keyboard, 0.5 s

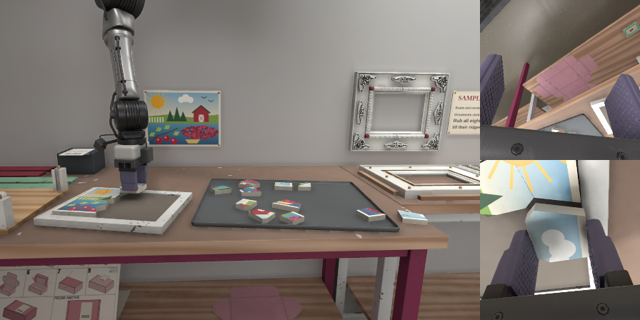R -269 239 802, 0 100 0, 13 0 99, 46. L -257 16 270, 0 100 0, -70 0 71, 94. Base. Camera 292, 0 21 98, 100 -1 0

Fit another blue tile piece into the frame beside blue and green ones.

R> a1 f9 s1 x2
